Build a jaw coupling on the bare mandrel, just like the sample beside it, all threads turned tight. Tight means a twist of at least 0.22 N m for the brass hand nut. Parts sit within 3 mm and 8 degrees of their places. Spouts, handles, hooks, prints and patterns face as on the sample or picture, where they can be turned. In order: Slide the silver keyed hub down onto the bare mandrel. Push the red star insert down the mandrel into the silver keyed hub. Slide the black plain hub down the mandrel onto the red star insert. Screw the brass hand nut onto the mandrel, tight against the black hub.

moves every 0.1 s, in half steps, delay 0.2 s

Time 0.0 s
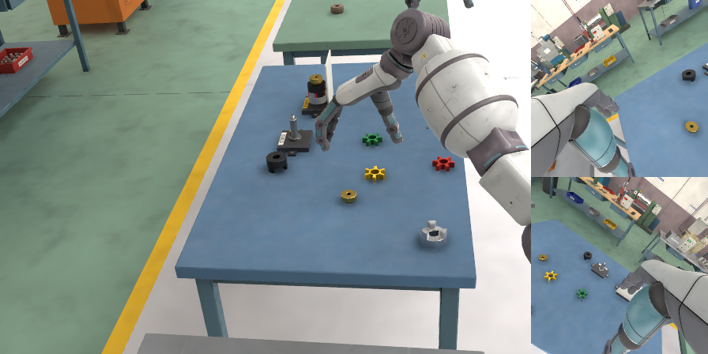C533 R600666684500600501401500512119t521486652i530630654m506630655e723645736 L533684553500600500599500489119t522514652i530370654m506370654e603680456

hold
B501499504
B503498515
B506495530
B509493544
B511491556
B513490565
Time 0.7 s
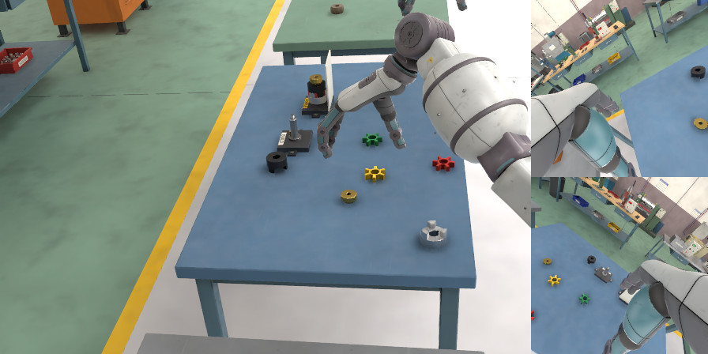C533 R590666676500600501400500504119t521486652i530630654m506630655e708645736 L534683540500600500600500496119t522514652i530370654m506370654e611680449

B515489572
B516489575
B516489575
B515489571
B513490565
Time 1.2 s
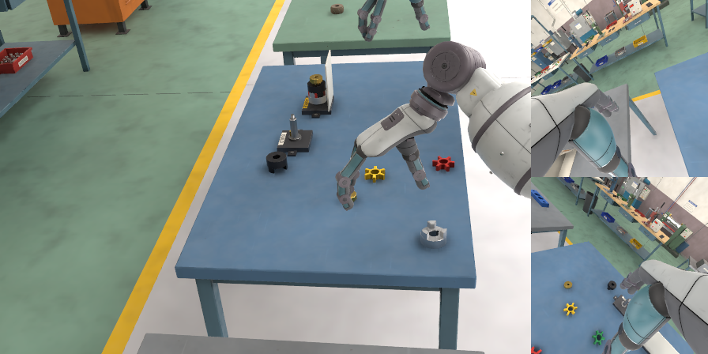C533 R561666642500600501402501479119t521486652i530630654m506630655e660644730 L541684495500600500598500522119t522514652i530370654m506370654e639680427

B511492555
B509494544
B506495530
B503497515
hold
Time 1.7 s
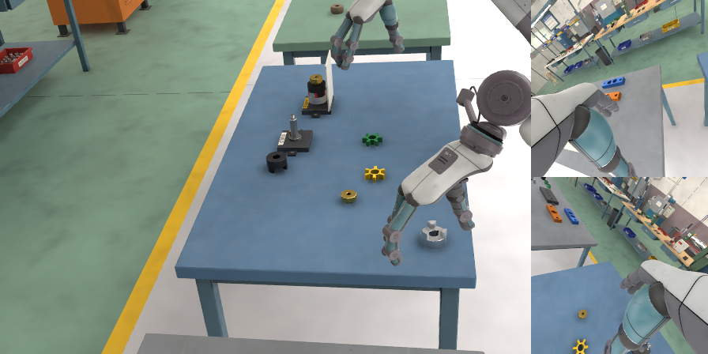C533 R546666612500600501408501461119t521486652i530630654m506630655e626644718 L553684465500600501592500540119t522514652i530370654m506370654e663680417

hold
hold
hold
hold
hold
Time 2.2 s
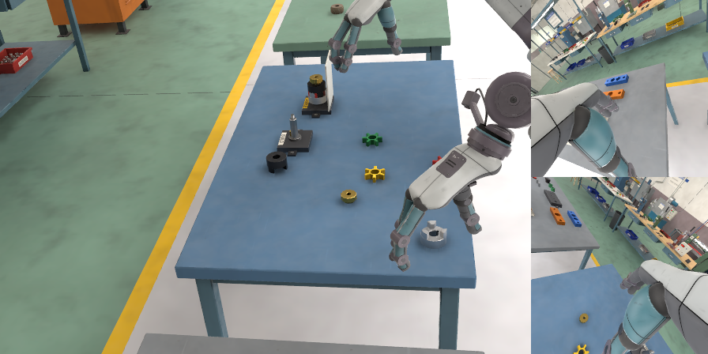C533 R545666612500600501408500460119t521486652i530630654m506630655e625645718 L554683465500600500591500541119t522514652i530370654m506370654e663680417

hold
hold
R504508493500496500500t500502501i500498501m500498500
R507520481500492500500t500505501i500494501m500494500
R511538466500486500500t500509501i500491501m500491500
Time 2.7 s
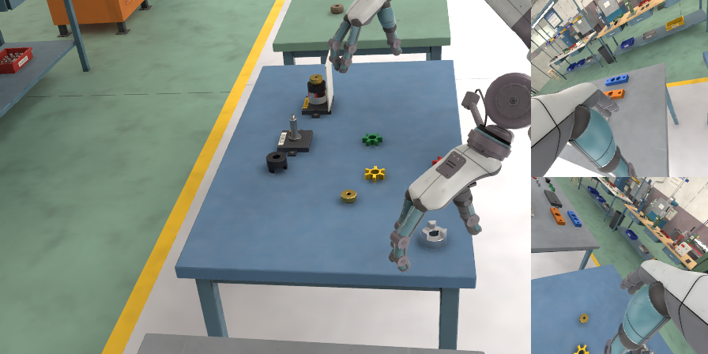C533 R546667612500600501409500459119t521487652i530629654m506630654e625645718 L554684465500600500591500541119t522514652i530370654m506370654e663680417

R516554452500480500500t500510501i500490500m500489500
R522566440500476500500t500511500i500491500m500489500
R526572433500474500500t500511500i500490500m500489500
R526574430499472499500t500511500i500490500m500489500
R524576432497472500500t500503500i500498500m500499500
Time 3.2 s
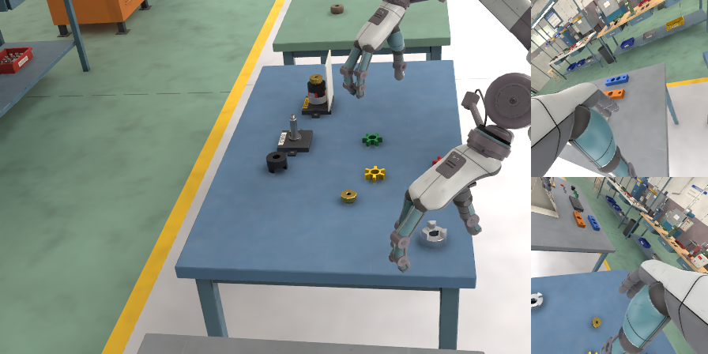C533 R550681599500600502418501443092t522502653i530614655m506614654e620645716 L554684465500600500591500541119t522514652i530370654m506370654e663680417

R524576432497472500500t500514500i500492500m500496500
R524576432497470500500t500501500i500499500
R524576429499470499500t500502500i500496500m500495500
R524576429499472499500t500508500i500494500m500495500
R526576430497472500500t500499500i500499500m500499500
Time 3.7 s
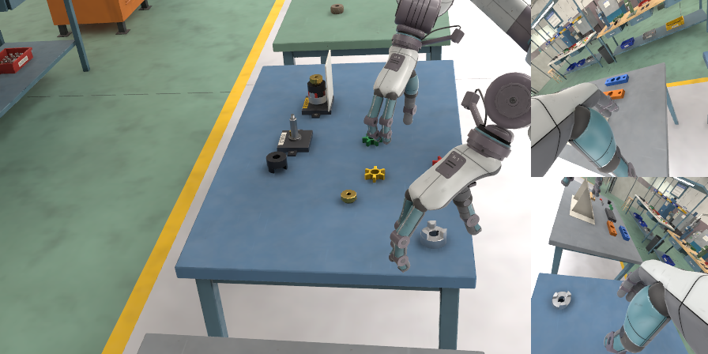C533 R557701580500600501435501424075t521511653i530606655m506607654e611642709 L554684465500600500591500541119t522514652i530370654m506370654e663680417

R524576432497472500500t500505500i500497500m500498500
R524576432497472500500t500495500i500503500m500501500
R524576432497472500500
R523570436497472500500
R519562443497476500500
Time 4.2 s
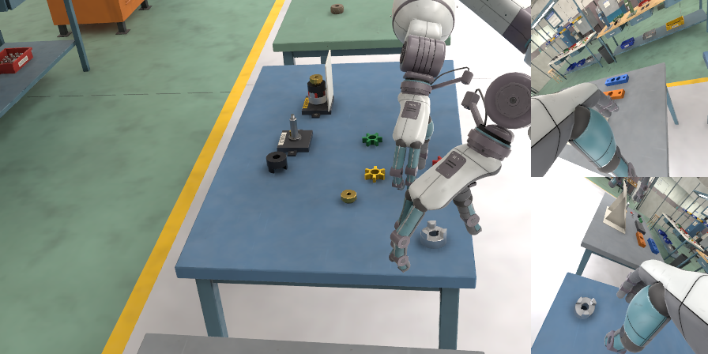C533 R564721562500600501457501410072t521513654i530604655m506605654e598637694 L554684465500600500591500541119t522514652i530370654m506370654e663680417

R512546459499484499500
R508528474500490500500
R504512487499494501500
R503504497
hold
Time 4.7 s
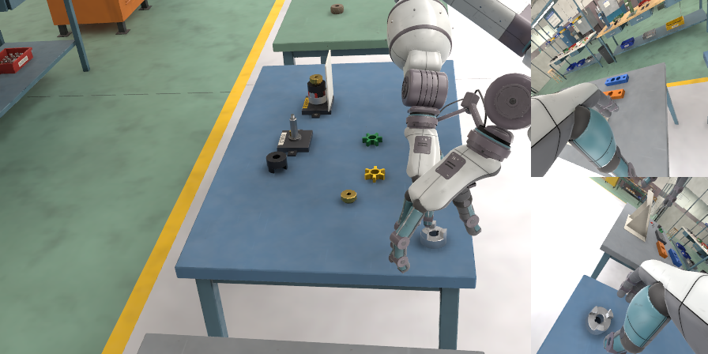C533 R568732553500600501470501405074t521511654i530605655m506605654e590636684 L554684465500600500591500541119t522514652i530370654m506370654e663680417

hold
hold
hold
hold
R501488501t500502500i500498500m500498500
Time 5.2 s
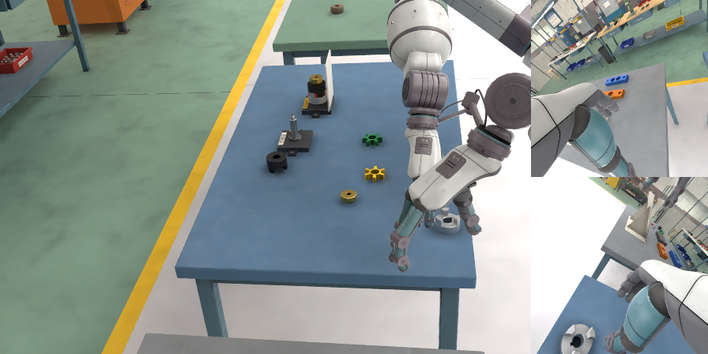C533 R568732553500600500470500405074t521511654i530605655m506605654e590636684 L554684465500600500591500541119t522514652i530370654m506370654e663680417

R506480506i500499500m500499500
R527488518t501513499i500492499m500496499
R547510532t500502500i500498500m500497500
R554532536t500506500i500495500m500496500
R547550532t499495500i500502500m500500501
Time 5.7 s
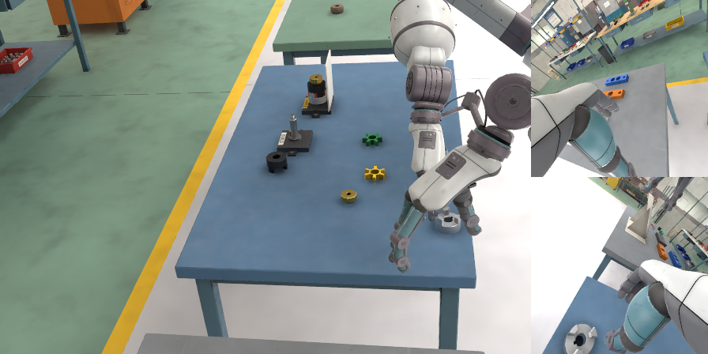C533 R573730556500600500470500405062t522519653i530600654m506602654e593637689 L554684465500600500591500541119t522514652i530370654m506370654e663680417

R530564521e490528513
R517570511m500501500
R507558504
R503538500
R500518500
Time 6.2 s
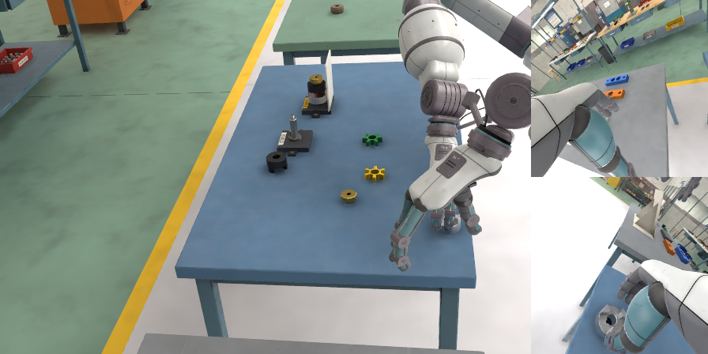C533 R580745561500600500470500405068t521514653i530602654m506602655e591643691 L554684465500600500591500541119t522514652i530370654m506370654e663680417

hold
hold
hold
R503500503500498500500t500502500i500498500m500498500
R504502504500496500500t500506500i500495500m500495500
R506502506t500509500i500491500m500491500
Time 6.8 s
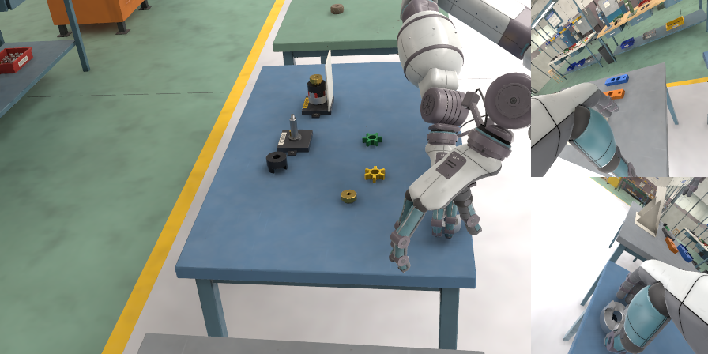C533 R580747561500600500470500404068t521514653i530602654m506602654e590644691 L554684465500600500591500541119t522514652i530370654m506370654e663680417

R504502504500500500500t500511500i500490500m500490500
Rt500499500i500489500m500489500
R500500500500502500500t500499500i500501500m500501500
Rt501511498i500494499m500499499
Rt502527495i500489497m500496498
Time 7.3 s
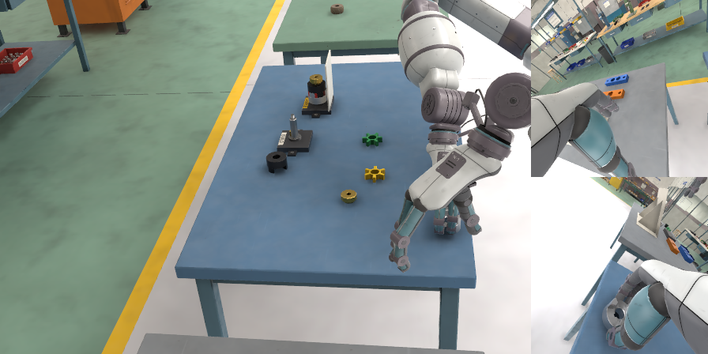C533 R581748562500600500471500404051t521520653i530591655m506590655e590645692 L554684465500600500591500541119t522514652i530370654m506370654e663680417

R501500501500502500500t503533492i500481495m500491497
R500498500t503530493i500480495
R501486499500506500500t503532493i499477495m500488497
R500470500500510500500t503531492
R499446504500518500500t503532492
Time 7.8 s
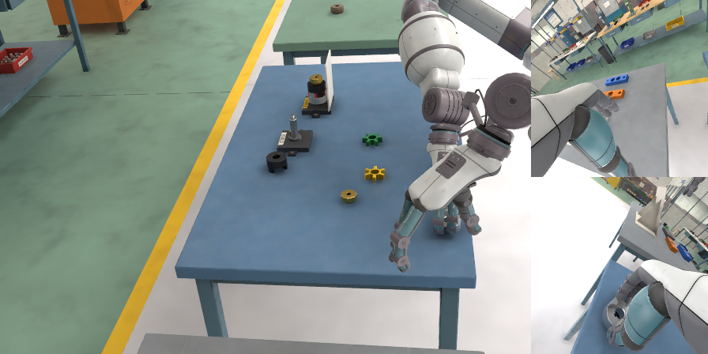C533 R581748563500600500470500405047t521524653i530591654m506591654e591645692 L554684465500600500591500541119t522514652i530370654m506370654e663680417

R495430511500528500500
R485438521500536500500
R475458532501538499500
R472480532501532499500
R483492517500518500500
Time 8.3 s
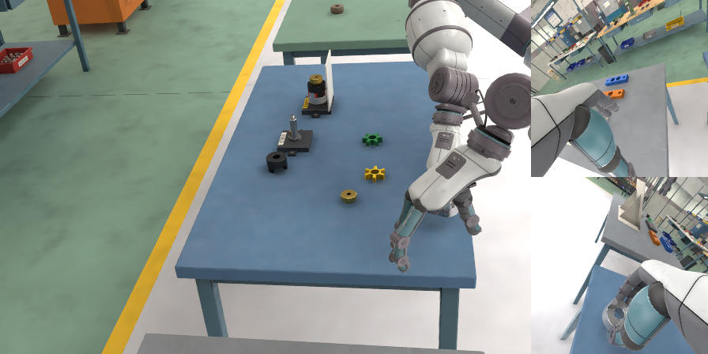C533 R579734566500600500448500414047t521523653i530591654m505590654e599642698 L554683465500600500591500541119t522514652i530370654m506370654e663680417

hold
hold
hold
R500498500
R497496500
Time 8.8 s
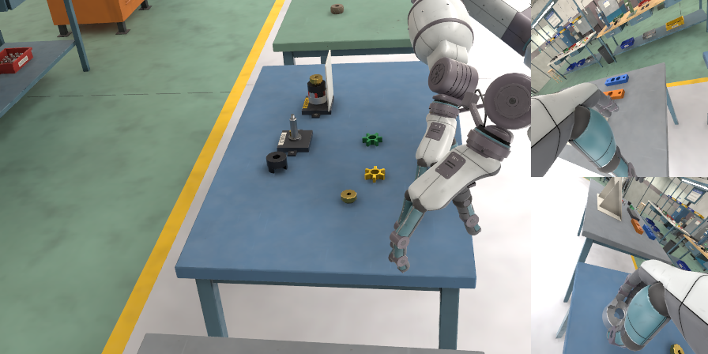C533 R576733569501600500439500421047t521523653i530591654m505590654e600643700 L554684465500600500591500541119t522514652i530370654m506370654e663680417

R487494504500504500500
R473488508500510500500
R451478514500520500500
R430470518501530501500
R418468524501536501500
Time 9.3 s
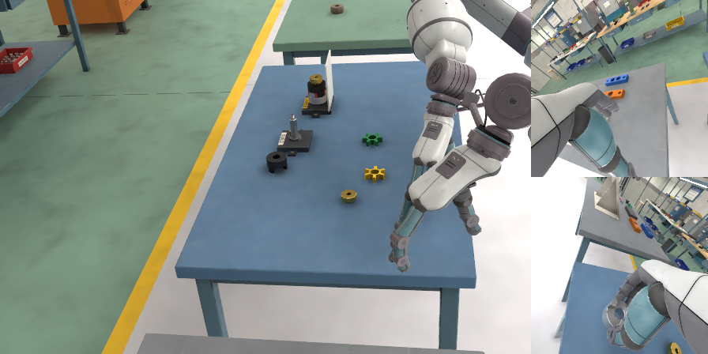C533 R572732570501600500435500424047t521523653i530591654m505590654e601642701 L554684465500600500591500541119t522514652i530370654m506370654e663680417

R418470530501538501500
R427472532500538500500
R438476535501538501500e503494500
R450482538501540501500e503496500
R461488540500540503500e507492498
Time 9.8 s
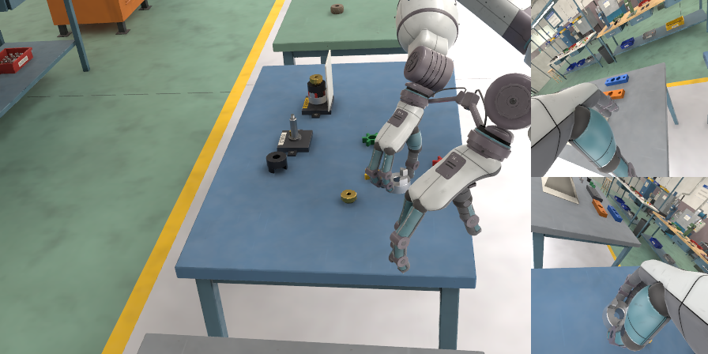C533 R552725577501600500414501449047t521523653i530591654m505590654e602640700 L554684465500600500591500541119t522514652i530370654m506370654e663680417

R470492543501540501500
R475494543501540501500
R478496543501538501500
R480496544501538501500
R480496544501540501500
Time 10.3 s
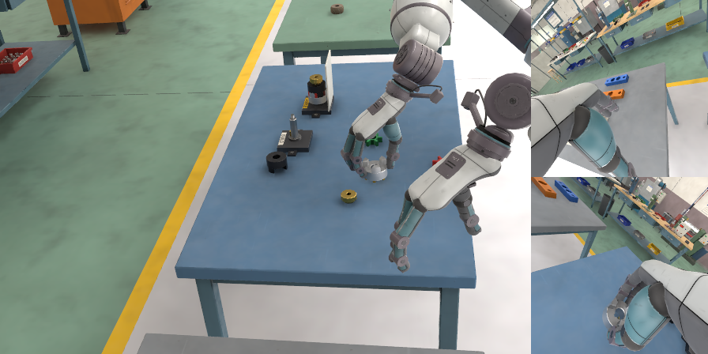C533 R542723588500600500401500483047t521523653i530591654m505590654e604638700 L554684465500600500591500541119t522514652i530370654m506370654e663680417

R480496544501540501500
R480496541501540499500
R480496541501540499500
R480496544503538500500
R480496544501538501500
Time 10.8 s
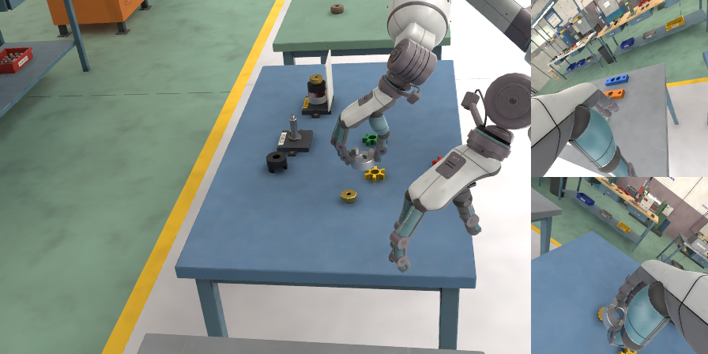C533 R537722599500600499402501519047t521523653i530591654m505590654e605635698 L554684465500600500591500541119t522514652i530370654m506370654e663680417

R480496544501540501500e494492489
R480496544501540499500
R478496543501538499500
R478496543501538501500
R480496541501540501500
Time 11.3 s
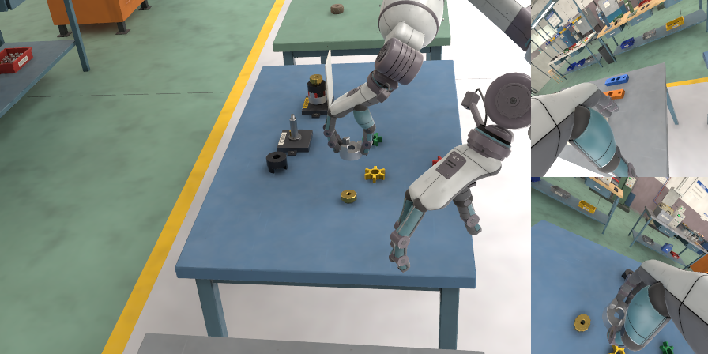C533 R531721611500600499415501552047t521523653i530591654m505590654e604633696 L554684465500600500591500541119t522514652i530370654m506370654e663680417

R480496541501540499500
R478496543501538499500
R478496543501538499500
R480496544501540501500t502532492m501489497
R478496543501540501500
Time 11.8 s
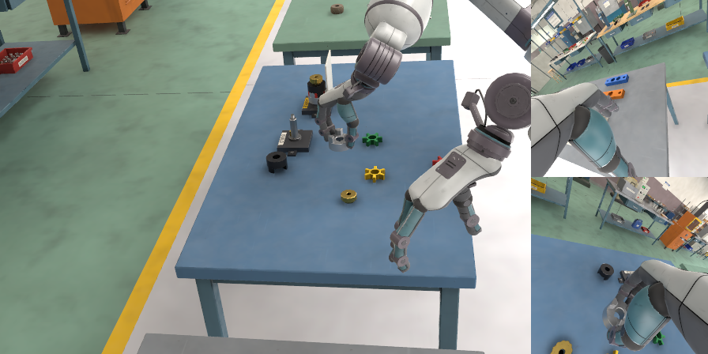C533 R525721622500600499439500579047t521523653i530591654m505590654e602631693 L554684465500600500591500541119t522514652i530370654m506370654e663680417

R478498543501538499500
R478498543501538499500
R478498543500538500500
R478498543501538501500
R480498544503540500500
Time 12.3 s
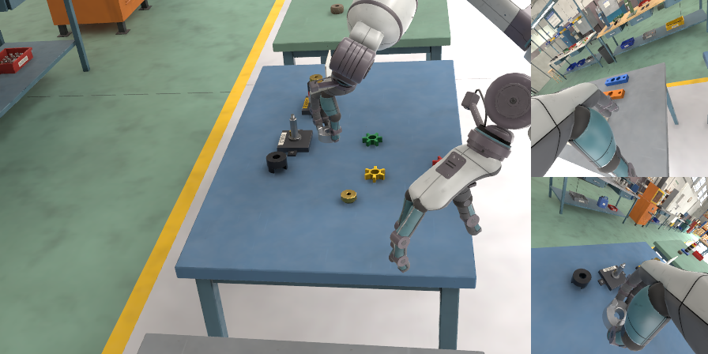C533 R519721634500600500470500596047t520523653i530591654m506590654e599630689 L554684465500600500591500541119t522514652i530370654m506370654e663680417

R480498541501540499500e483508489
R480498541500538500500
R478500543500538500500
R478498546500538500500
R480496544501538499500
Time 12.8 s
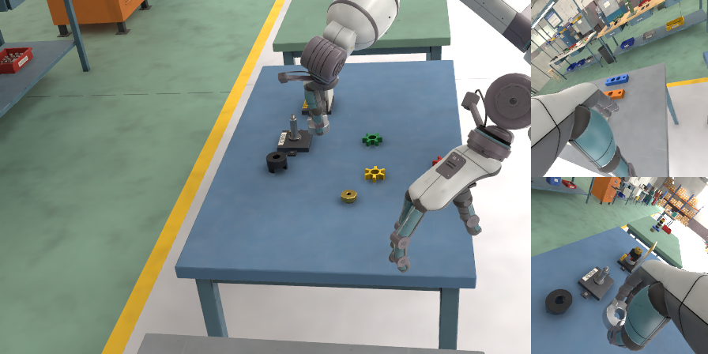C533 R513721645500600500506501600047t520523653i530591654m506590654e595632687 L554684465500600500591500541119t522514652i530370654m506370654e663680417

R478498543501538499500
R478498543501538501500
R478500543501540501500
R480498544500540500500
R478498543501538499500
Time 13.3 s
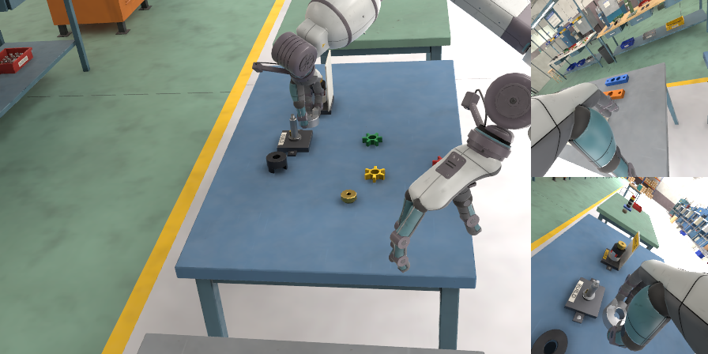C533 R507721657499600500541500591047t520523653i530591654m506590654e591634684 L554684465500600500591500541119t522514652i530370654m506370654e663680417

R478498543501538499500
R478498543500538500500
R480498544501538501500e480512483
R482498541501536501500e477502472
R482498536500532500500e478504474
